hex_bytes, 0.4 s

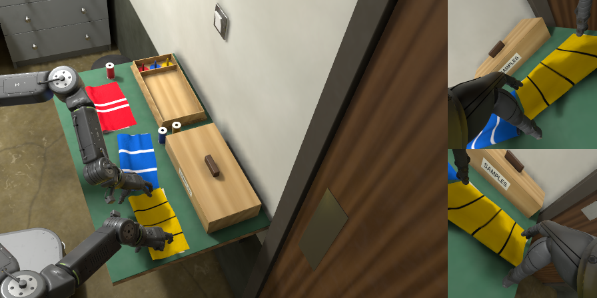R -71 1285 640, 1 100 0, 91 -1 40, 81, tips 13 -11 103, 20 86 105, 5 89 105, -8 34 56, -18 33 50. L -145 1285 804, 0 100 0, -91 0 -41, 81, tips 12 11 103, 19 -88 105, 5 -90 105, -8 -34 55, -18 -33 50. Base. Camera 1335, 9 78 62, 99 -11 0

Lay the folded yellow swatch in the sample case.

80780D83E82A80B7A14408018D88107FA75181B7FF7628008008008008008008007F782D84E7FD7F77BE3B680073F80F80A8B88067FF8B6801800800800800800800800800800
